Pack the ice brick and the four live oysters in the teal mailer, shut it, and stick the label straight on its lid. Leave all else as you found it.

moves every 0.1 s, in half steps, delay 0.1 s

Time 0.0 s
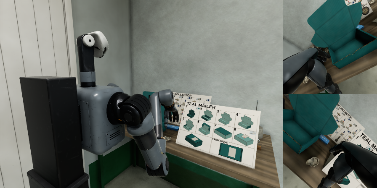C510 R543586473499600501552500585096t517487622i529606624m506607625r482607621e517605396 L468582516500600500448500414096t517513622i529394623m506393625r482393621e412605463

hold
R500498500 L500498500
R500490500e500492500 L500490500e500492500
R500482500e499482498 L500482500e500480500
R500474500e499472498 L500474500e499472498
R499466498e499466498 L499466498e499466498
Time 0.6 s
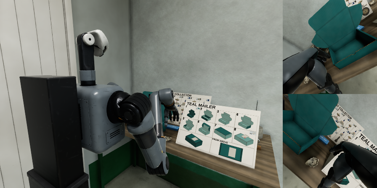C510 R544584473499600501552500585096t517487622i529606624m506607625r482607621e517603396 L468579516500600500448500414096t517513622i529394623m506393625r482393621e412602464

R499458498e501460502 L499458498e501460502
R500452500e502458506 L500452500e505456506
R500450500e504456507 L500450500e505456506
R500454500e503458503 L500454500e503458503
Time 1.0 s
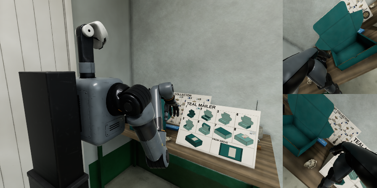C510 R543575473499600501552500585096t517487622i529606624m506607625r482607621e517594396 L468570516500600500448501414096t517513622i529394623m506393625r482393621e413594464

R500458500e501460502 L500458500e500460500
R500460500e500460500 L500460500e500460500
R500462500e499460498 L500462500e499460498
R500462500e499460498 L500462500e499460498
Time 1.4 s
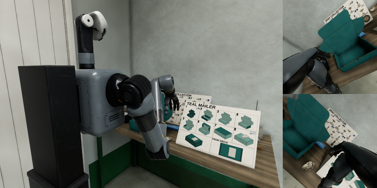C510 R543565473499600501552500585096t517487622i529606624m506607625r482607621e518585397 L468560516500600500448500414096t517513622i529394623m506393625r482393621e413585465

R500458500e500460500 L500458500e500460500
R500460500e500460500 L500460500e500460500
R500462500e499460498 L500462500e499462498
R500460500e500460500 L500460500e500460500
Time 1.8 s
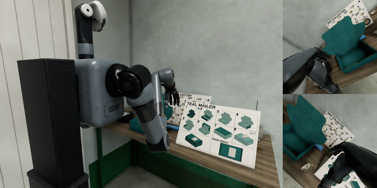C510 R543556473499600501552500585096t517487622i529606624m506607625r482607621e518576397 L468552516500600500448500414096t517513622i529394623m506393625r482393621e413576465

R500460500e500460500 L500460500e500460500
R500458500e500460500 L500458500e500460500
R500460500e500460497 L499460498e499460498
R499460498e499460498 L499460498e499460498
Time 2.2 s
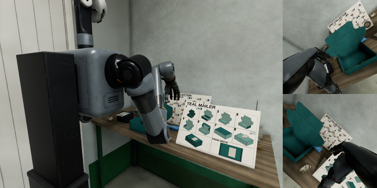C510 R543547473499600500552500585096t517487622i529606624m506607625r482607621e518567397 L468543516500600500448500414096t517513622i529394623m506393625r482393621e413567465

R499458498e500460500 L500458500e500460500
R500458500e501458502 L500458500e501458502
R500460500e500460500 L500460500e500460500
R500462500e499460498 L500462500e499460498
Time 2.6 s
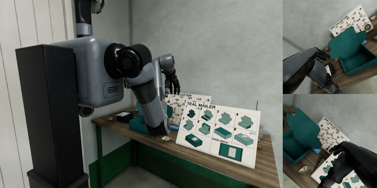C510 R543538473499600501552500585096t517487622i529606624m506607625r482607621e518558397 L468533516500600500448500414096t517513622i529394623m506393625r482393621e413557465

R500460500e500460500 L500460500e499460498
R500460500e500460500 L500460500e500460500
R500460500e500460500 L500460500e500460500
R500460500e499460498 L500460500e499460498
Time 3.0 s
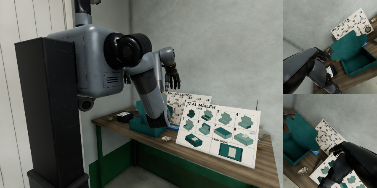C510 R543529473499600500552500585096t517487622i529606624m506607625r482607621e518549397 L468525516500600500448500414096t517513622i529394623m506393625r482393621e413548465

R500462500e499460498 L500462500e497460497
R500466500e498462494 L499466498e496462495
R499472498e497464490 L499472498e492466494
R499480498e498476494 L500480500e495476497
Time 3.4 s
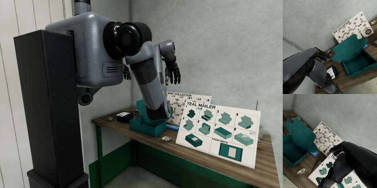C510 R544521473499600500552500585096t517487622i529606624m506607625r482607621e517540396 L468516516500600500448500414096t517513622i529394623m506393625r482393621e413540464

R500490500e499488498 L500490500e499488498
hold
hold
hold
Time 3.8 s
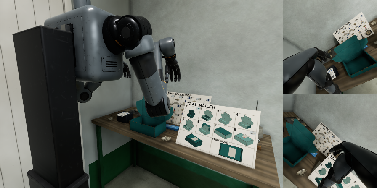C510 R543518473499600501552500585096t517487622i529606624m506607625r482607621e517537395 L468514516500600500448500414096t517513622i529394623m506393625r482393621e412536463

hold
hold
R499498498 B503500499
B512500497
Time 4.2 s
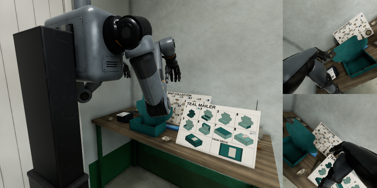C510 R543518473499600501552500585096t517487622i529606624m506607625r482607621e517537395 L468514516500600500448500414096t517513622i529394623m506393625r482393621e412536463

B525500493
B537500490
B547499487
B555499485
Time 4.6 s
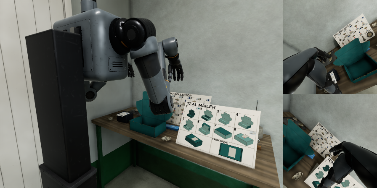C510 R551517480500600501554499584096t517487622i529606624m506607625r482607621e522537403 L477513525501600501446501416096t517513622i529394623m506393625r482393621e418536472

B559499485
B559499486
B556499485
B551499487
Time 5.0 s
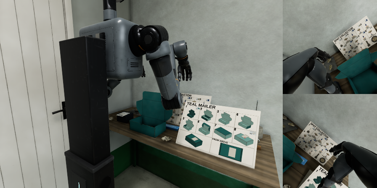C510 R570518498499600500558500581096t517487622i529606623m506607625r482607621e536537420 L498514546500600500442500418096t517513622i529394623m506393625r482393621e436536494

B543500490
B533500493
B521500494
B508500498
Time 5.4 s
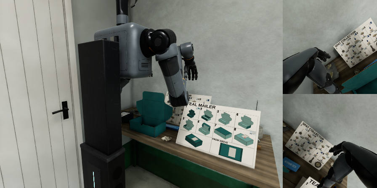C510 R583519509499600500560501580096t517487622i529606623m506607625r482607621e547537433 L513514559500600500440500420096t517513622i529394623m506393625r482393621e450536511

B500500506
B499500516
B499500527
L500502506 B500500537
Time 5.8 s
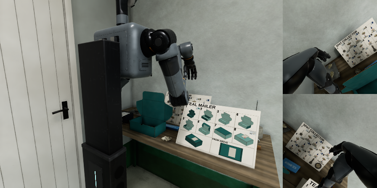C510 R581518511499600501558500581096t517487622i529606623m506607625r482607621e549537436 L509513559500600501442501419096t517513622i529394623m506393625r482393621e450536512

R501504510 L501504510 B500500546
R499502508 B500500554
B500500561
L494496495 B500500567
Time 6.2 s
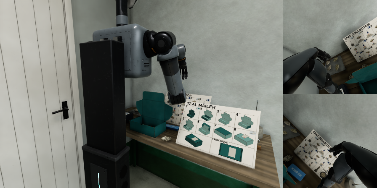C510 R569518529499600500545500589096t517487622i529606623m506607625r482607621e549537446 L491514565500600500455500411096t517513622i529394623m506393625r482393621e440536509

B500500572
B500500575
R499500503 B500500578
B500500579
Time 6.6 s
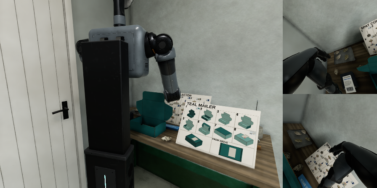C510 R547518548499600500525500597096t517487622i529606623m506607625r482607621e545537464 L462513566500600500476501403096t517513622i529394623m506393625r482393621e426536501

B500500579
B500500577
B500500574
B500500569
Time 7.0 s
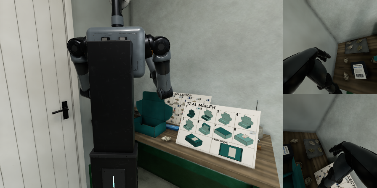C510 R515518565499600500498500600096t517487622i529606623m506607625r482607621e535537485 L429513560500600500502500400096t517513622i529394623m506393625r482393621e410536486

B500500564
R504500500 B500500557
B500500548
B500500539
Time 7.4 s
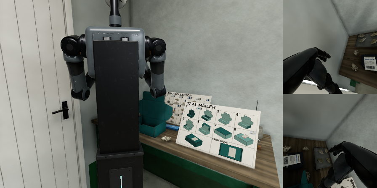C510 R495518571499600500482500598096t517487622i529606623m506607625r482607621e528537494 L410514552500600500518500402096t517513622i529394623m506393625r482393621e404536477

B500500530
L504500500 B500500520
R504500500 B500500510
hold
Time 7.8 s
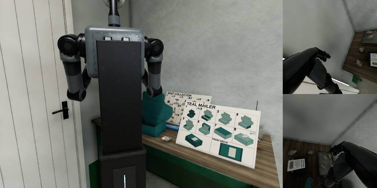C510 R484518572499600500474500597096t517487622i529606623m506607625r482607621e522537500 L401514547500600501526500404096t517513622i529394623m506393625r482393621e401536470

hold
hold
hold
hold
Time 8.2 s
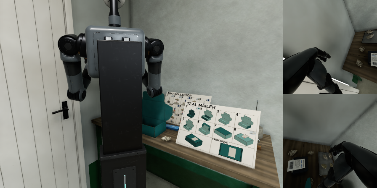C510 R484518572499600500474500596096t517487622i529606623m506607625r482607621e522537500 L401514547500600500527500404096t517513622i529394623m506393625r482393621e401536470

hold
Rr500498500
Rr502475501
Rr505446485
Rr505441460
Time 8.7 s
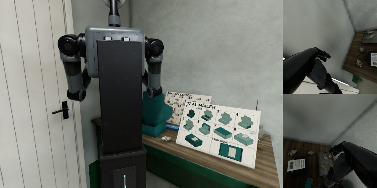C510 R484518572499600500474500597096t517487622i529606623m506607625r483600622e522537500 L401514547500600500526500404096t517513622i529394623m506393625r482393621e401536470

Rr502461446
Rr501485464
Rr500497486
Rr500500495
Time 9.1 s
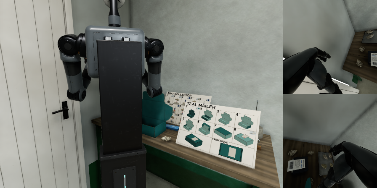C510 R484518572499600500474500597096t517487622i529606623m506607625r487540572e522537500 L401514547500600500526500404096t517513622i529394623m506393625r482393621e401536470

R506510503500496498500
R524554517506484487500
R544596534511472477500
R554612539512464471500
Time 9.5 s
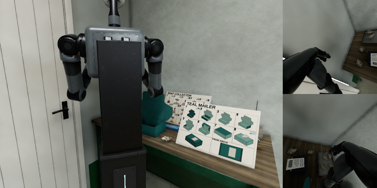C510 R486523574504600502469500595096t517487622i529606623m506607625r487540567e526537497 L401514547500600500526500404096t517513622i529394623m506393625r482393621e401536470

R560610539510458469500t500501500i500499500m500499500
R562604538506450466500t500505502i500497501m500497501r500500499
R565596532504446466500t500502501i500499501m500498500r500500499
R568582520501444472500r500499500
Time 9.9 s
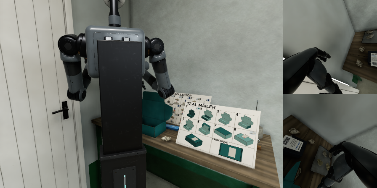C510 R500547583525596512440505580096t517488622i529605624m506606625r487540567e542536489 L401513547500600500526501404096t517513622i529394623m506393625r482393621e401536470

R571570509496444479500t499500500i500499500m500499499r500500501
R575562499492446485500t500501500m500499500
R574558489491450489500i500499500m500498500
R575554483491454493500
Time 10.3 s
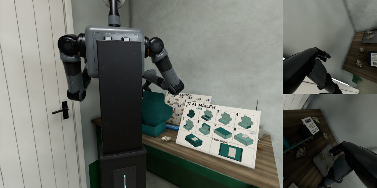C510 R515564586534591523415519548095t517490623i528600625m506604624r487540567e557529486 L401514547500600500526500404096t517513622i529394623m506393625r482393621e401536470

R573554479488456497500t500502501m500499500
R570550474488458499500t500501501m500498500
R568548470490460501500t500502501i500502499m500497500e527476489
R569546464490460503500t500506501i500503499m500498500r500500499e522480488
